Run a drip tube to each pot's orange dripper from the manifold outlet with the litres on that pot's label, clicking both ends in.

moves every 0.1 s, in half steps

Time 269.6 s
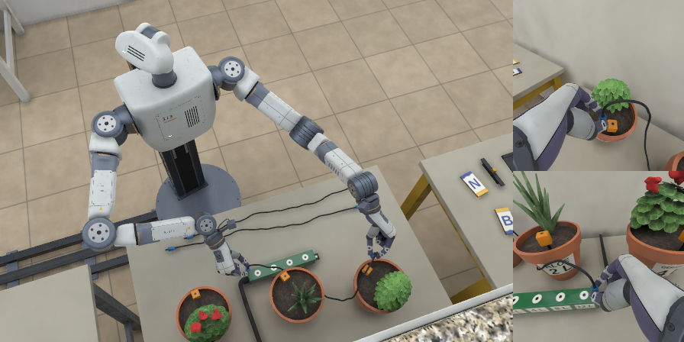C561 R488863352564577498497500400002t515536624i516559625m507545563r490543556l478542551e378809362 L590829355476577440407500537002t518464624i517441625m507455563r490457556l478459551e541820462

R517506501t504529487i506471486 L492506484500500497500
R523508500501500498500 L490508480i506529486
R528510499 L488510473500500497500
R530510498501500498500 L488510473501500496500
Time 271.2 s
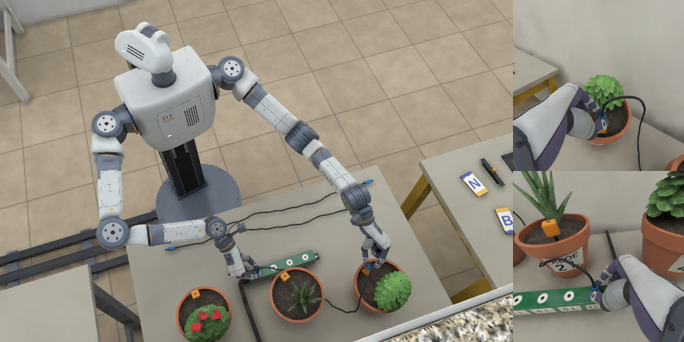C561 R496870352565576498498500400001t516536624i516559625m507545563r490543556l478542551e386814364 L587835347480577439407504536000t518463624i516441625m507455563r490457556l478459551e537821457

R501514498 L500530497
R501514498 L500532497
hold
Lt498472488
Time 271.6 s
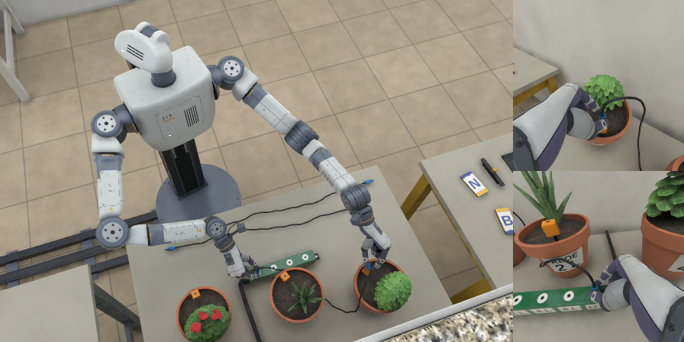C561 R496870352566575498498500400001t517536624i516559625m507545563r490543556l478542551e386815364 L587836347480577439407504536000t518463624i516441625m507455563r490457556l478459551e537822457

hold
hold
hold
hold
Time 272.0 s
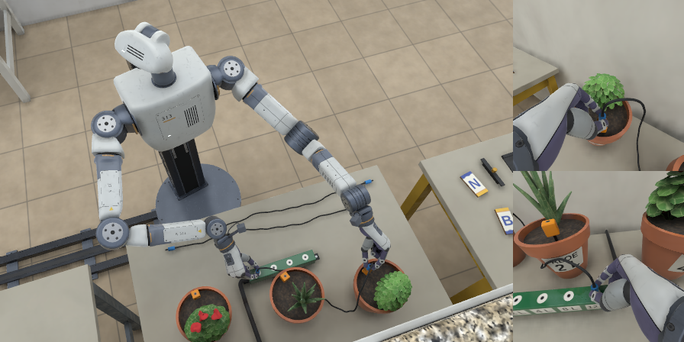C561 R496870352566576498498500400001t517536624i516559625m507545563r490543556l478542551e386815364 L587836347480577439407505536001t518464624i516441625m507455563r490457556l478459551e537822457

Rt502528487
hold
Lt498472487
L500522497
R501516498 L500516497
R501520498 L498512499t498481492i504521491
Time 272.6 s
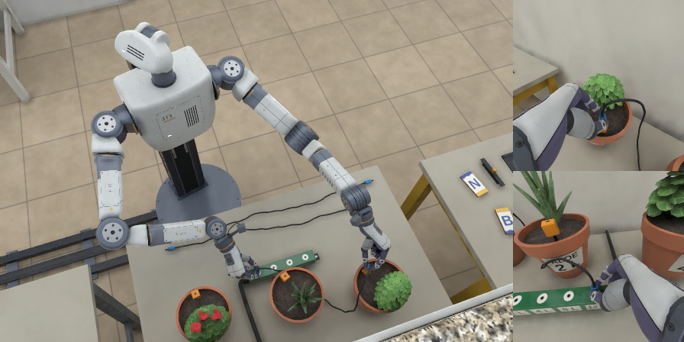C561 R496871352566575498498500400001t517536624i516559625m507545563r490543556l478542551e386815364 L587836347480577439407504536001t517464624i516441625m507455563r490457556l478459551e537822457

Rt501528487i506471485 L500508497t500495499i501505499
L501504498504500501500t501501500i498498500
R500514500 L502500497508500499500t501503500i497496500
R500510500t499519493i504480492 L501498496512500497500t501507500i499494500m500500501r500501501l500500501
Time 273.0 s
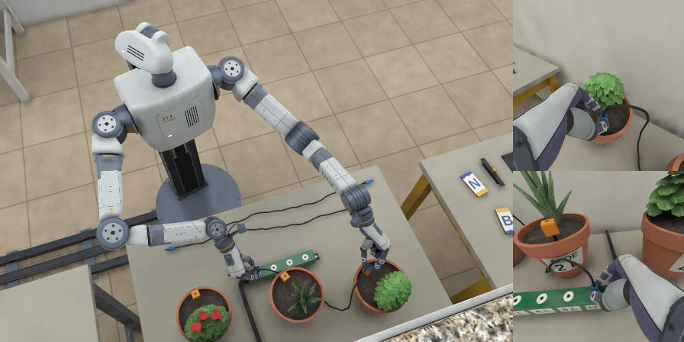C561 R496871352566576498498500400001t518536624i516559625m507545563r490543556l478542551e386815364 L586836347480579442407503537006t518467625i517438626m507455563r490457556l478459551e537821457

R499506502t500505499i501495499 L499490492522500495500t499510499i498491499m500501505r500502503l500500503
R500502500t500499500i499501500 L499484489530500491500t498507500i498495500m500502507r500503504l500501503
R500500500502500504500t500497500i499503500 L499480489536500490500t498503500m500501507r500501506l501502505
R503496500501500511500t500493500i499506500m500500501r500500501l500500501 L499482492534498489500m500500503r500501504l500501503
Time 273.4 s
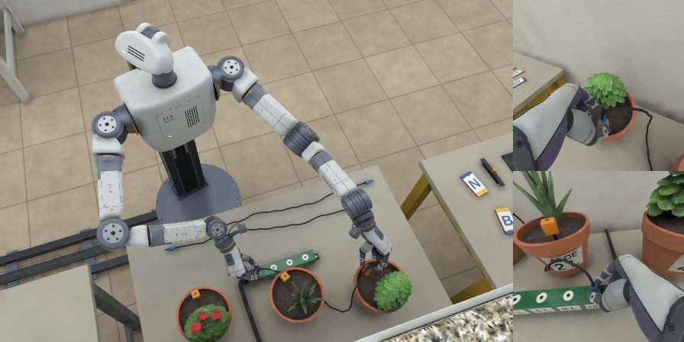C561 R496871352564577499498501400006t518533624i516562625m507545563r490543556l478542551e386814364 L586833346484590459407500537016t516475624i515431626m507457571r490459562l478460556e535811449

R506488499500500523500t498490500i499509500m500498504r500499504l501498503e532466495 L498486496525498491500m500500502l500500503
R507482501500500533500t498493500i499505500m500498507r500497505l501497504e545454495 L498492499515500494500m500500502r500500502l500500502
R507480501499500537500t498497500m500499507r500498506l501498505e552452498 Lr500500502
R507482501502500537500m499500506r500500504l500499504 Lm500500502r500500502l501500501
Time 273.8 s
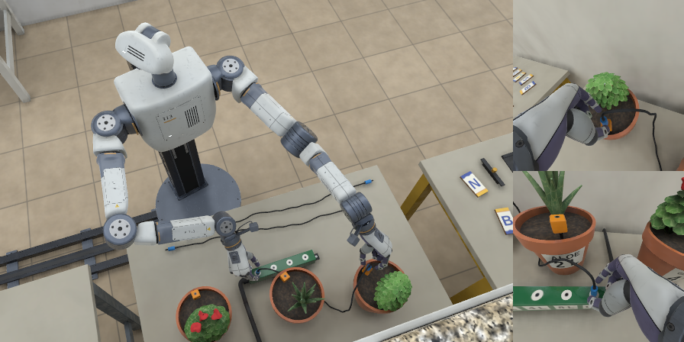C561 R496868352546589499497500400016t516525624i515569626m507543570r490540562l479539556e394807363 L586832346488594468407500537016t516475624i515431626m507457573r490460564l478460558e532804444

R507484501501500531500t499500500m500500502r500500504l500500503 Lr500500502l501500501
R506490499501500521500m500500502r500500502
R503496500m500501502r500500502l501500502 Lm499499501l500501501
R500498500499500504500
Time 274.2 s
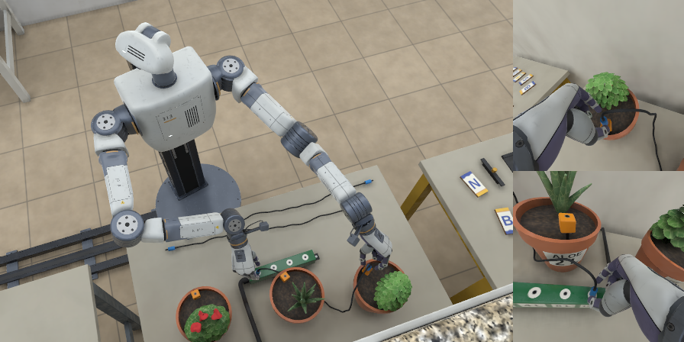C561 R497866352535594499498500400016t515525624i515569626m507543573r490540565l479539559e400803364 L586832346488594468407500537016t516475624i515431626m506457574r490460566l479461559e532804444

Rr500500501l500500501
hold
Rt500502500i500497500 Lt500497500i500504500
Rt500510500i501489500 L500500500t500490500i501511500
R501500498t501511497i501489497m500500499r500500499l501500499 L497500498t500488497i501513497m500500499r500500499l501500499
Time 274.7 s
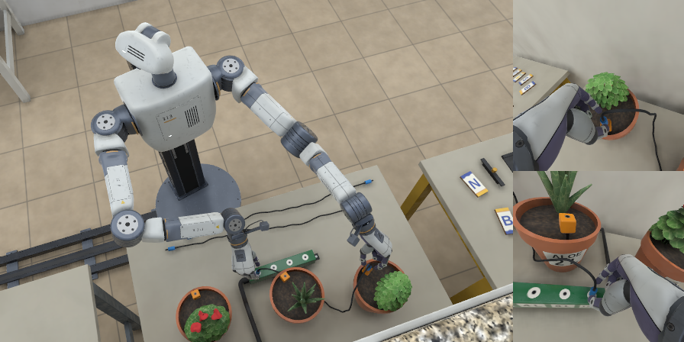C561 R497866352534594499497500400011t515528624i516565626m506544574r490540566l478539560e401803364 L586832346488594468407500537011t516471625i516436626m506456574r490460566l478461560e532804444

R502500497t500504500i500494500m500500501r500500501l501500500 L497498498t499495500i500507500m501500500r500500501l501500500
R504500498t500501501i500497501m500500501r500500501 L497498498t500498500i500502500r500500501
Ri500499501 Lm500500501
Rt499503500i500498500 L498500499t500498500i500502499
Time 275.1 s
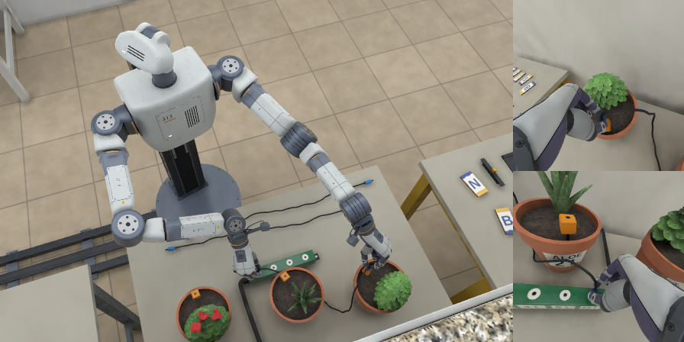C561 R497866351534594499497500400002t515534625i516558626m506544575r490540566l479539560e401803364 L586832346488594468407500537001t515465624i516443625m507456574r490460566l479461560e532804444

Rt501511497i502488496m500500499r500500499l500500499 Lt501486495i503516494m500500498r500500498l500500499
Rt502523491i504476490m500500497r500500497l500500498 Lt500498500i500502500m500500499r500500499l500499500
Rt500499500i500501500m500500499r500500499l500500499 Lt501485495i502514494m500500498r500500498l500500499
Rt499499501i499503501m500500501r500500501l500500501 Lt503472487i505527486m500500497r500500497l500500497
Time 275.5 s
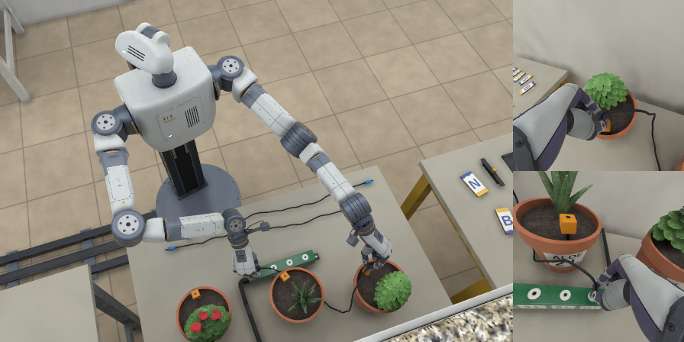C561 R497866351534594499497500400000t516537624i517554625m506544573r490540564l479539558e401803364 L586832346488594468407500537000t515463624i516445625m506456573r490460565l479461559e532804444

L500502500t504469484i506530483
R497502500i499502500 L502502501t503473488i505526487m500500497r500500497l501499497
R497504500i500500499 L503504502t502477490i504523489m500500497r500500497l501499498
R496506502i500499500 L505508504t502480492i504520491m500500497l501499498
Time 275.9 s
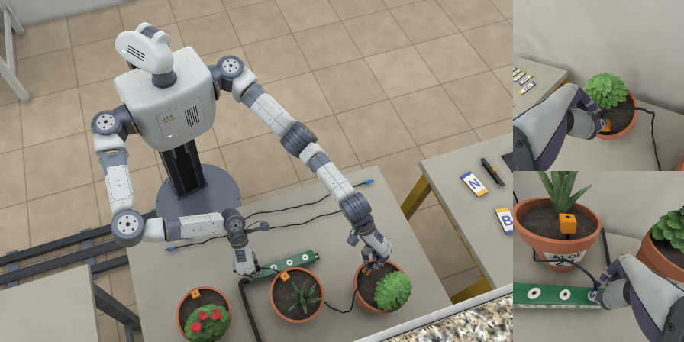C561 R497866351534594499498500400000t515536625i516557625m506544574r490540566l479539560e401803364 L586832346488594468407501537000t516462624i517445625m506456569r490460561l479460555e532804444

R497508500t499501500 L506512502t501485495i502516494m500500497r500500497l500500498
R498512499 L506518502t501489497i502511496m500500497l500500498
R500512497 L504522501t500492498i501508498m500500497r500499497l500500498
Rt499501499 L504524501t500494498i501506498m500500497l500499498
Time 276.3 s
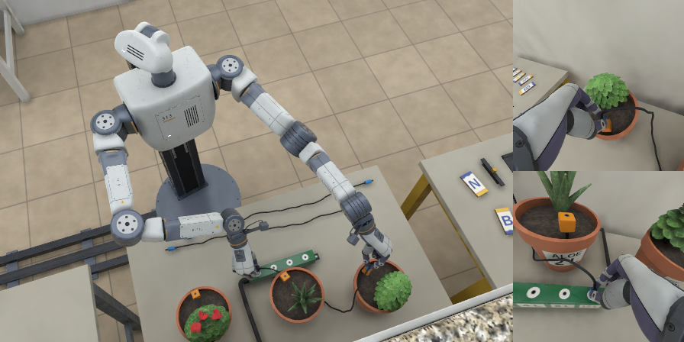C561 R496867352534594498498499400000t515537625i516557626m506544574r490540566l479539560e401803364 L586832346488594467407501537000t516462624i516446625m507456565r490460558l479460553e532804444

R501514498i500499499 Lt500496499i501504499m500499499r500498499l500499499
Lt500496499m500500501r499499501l500500501
R501512498 L503524500t499496499i500502499m500500503r499500502l500501502
Lt499497499m500501504r500500503l501501503
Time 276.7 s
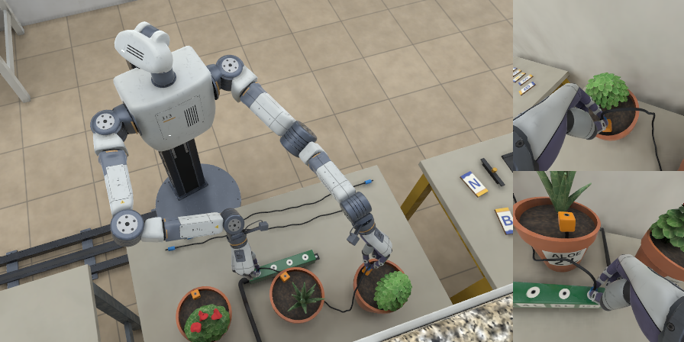C561 R496867352535594498498499400000t515536624i516557625m506544574r490540566l479539560e401804364 L587832346488594467407501537000t516464624i517446625m507456565r490458558l478459552e532804444

Rt500504499i501496499 Li500501500m500500504r500500503l501501503
R501514498t500507498i501493498m500500498r500500498l500501498 L504524498m500500503r500500503
R498520499m500500497r500500497 L504532501t500493498i501505498r500500501
R497528500m500500497l501501498 L504542501i500505498m500500499r500500499l500499499
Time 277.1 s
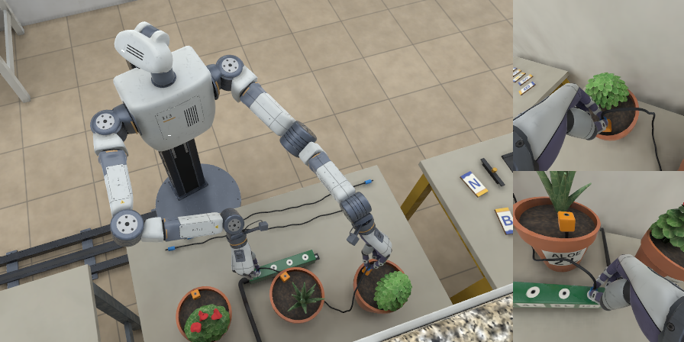C561 R496867352535594498498499400000t516537624i516556625m506544572r490540564l478540558e401804364 L586832346488594467407502537000t516464624i517446625m507456570r490459562l479460556e532804444

R497536500m500500498r500500498l501500498 L506550502t499494499i500504499m500500498
R500540500 L507554501t500492498i501506499
R503538500 L508554499t500487496i502510497m500500498r500499498l500500498
L510554497t500489497i501507498m500500497r500499497l500499498
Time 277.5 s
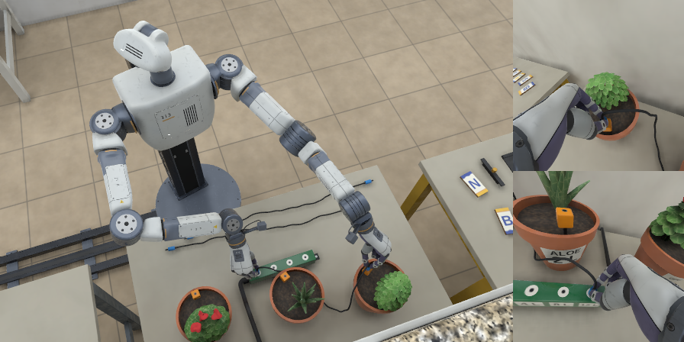C561 R496868352536593497497498400000t516537624i516556625m506544571r490540562l479540556e400805365 L586833347489593465407503537000t517464625i517448625m507456567r490458560l478460554e533806445

R504532498 L507552495t499492498i500504499m500500497l500499498
R505528497 L504546495t499494498i500502499
R502516497e503496500 L502524494t499495499i500502499m500500501r500500501l501501501
R501506498e501490498 L502512497t499497499i500503499m500500502r500501502
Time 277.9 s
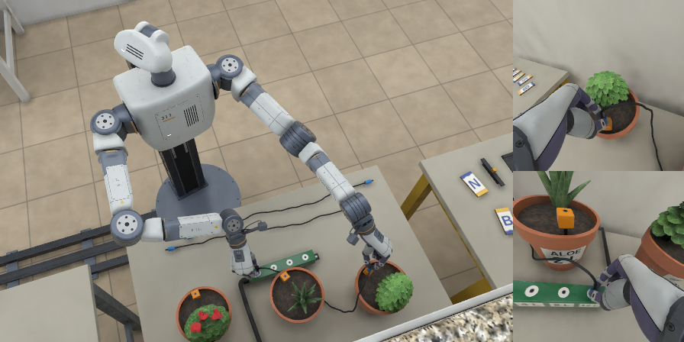C561 R496868352535594498497499400000t516537624i516556625m506544571r490540562l479540556e400805365 L587834346489593466407502537000t516462624i517445626m507456565r490458558l478459553e532805444

L502510497i500504499m500500503r500501503l501501502
R501506498 Lt499499499i500503499m500500503l500501502
Lt499499500m500500503r500500502l500500502
Rt500507498m500500499r500501499 L499512502503500502500m500500503r500500502l500500502
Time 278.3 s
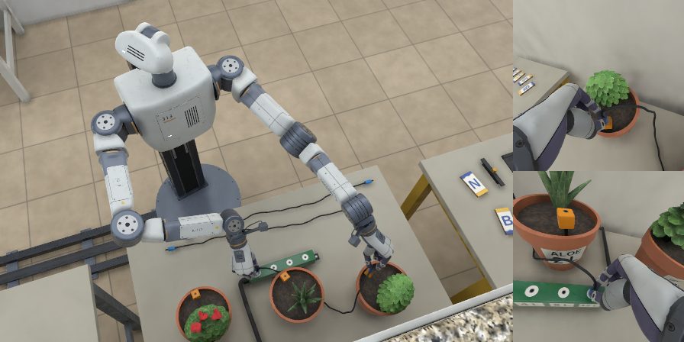C561 R496868352534594499498499400000t516537624i516556625m506544571r490540562l479540556e400803364 L588833346488594467407501537000t515461624i516442626m507456569r490459561l479460555e532803443

Lt500502501i500502499m500500505r500501505l500501504
Rm500500499 Lr500502503
Lr500500502l500500502
Rm500500499l500500499 Li500507498r500500501
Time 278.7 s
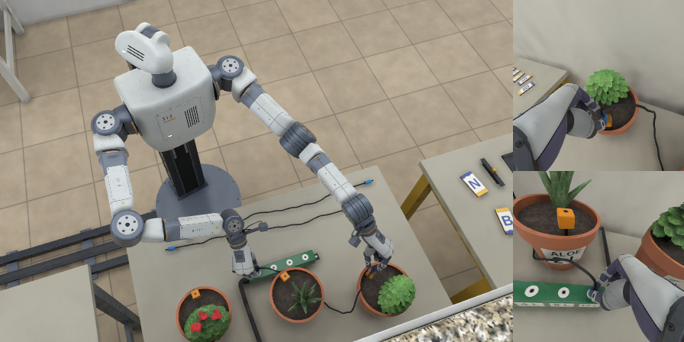C561 R496868352534594499498500400000t516537624i516556625m507544570r490541562l479540556e400803364 L588833346488594467407501537000t515462624i516438627m507456574r490460565l478461559e531803443

Li500509498
Li500510498l501500501
Li501510498
Li501510497
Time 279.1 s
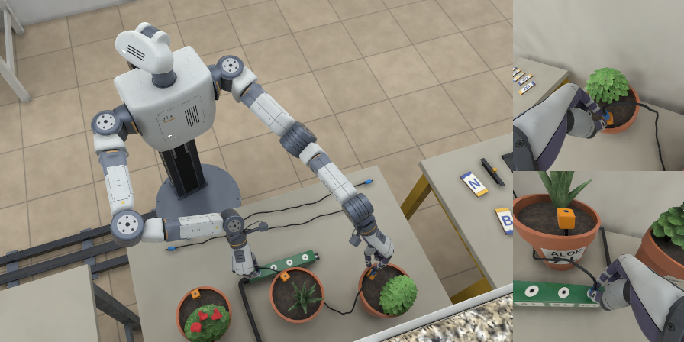C561 R496868352534594499497499400000t516537624i516556625m507544569r490541561l479540555e401803364 L588833346488594468407501537000t515462625i515439627m507456574r490460566l479461560e532803443

Li502511497
Li501509497
Li500502499
Rm500500499r500500499 Li500499500
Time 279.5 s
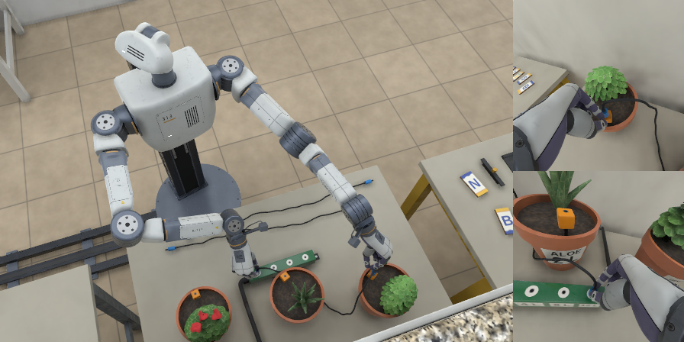C561 R496868352534594499498500400000t516537624i516556625m507544569r490541561l479540555e400803364 L587835346487594468407500537000t515463625i517450624m507456574r490460566l479461560e531803443

R500506500 L503500500i499495501
R500504500i501495498l500501500 L503498500t500508500i498486502
R500502500t500501499i500500499m500500502r500500501l500500501 L502496497t500513500i498479501
R500500500t499492500i499509500r500499503l500499503 L502494497i498478501
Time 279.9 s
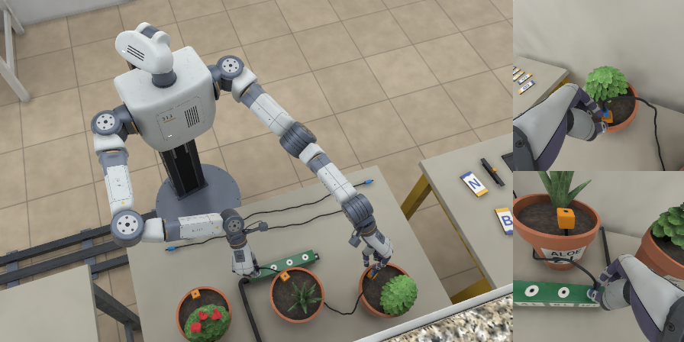C561 R496868352534594499497500400000t516537624i516557625m507544569r490541561l479540555e400803364 L588834346487594468407500537006t515470625i516441624m507456574r490460566l479461560e531803443

R497496498t499487500i499512500m500500502r500498504l500499504 L502492497i499481500
R491490498i499512501m500500502 L503492502i500497500
R484482500i500506500m500500502r500500502 L504486511i500505501
R480478502i500502500m500500502 L505480517i500506501
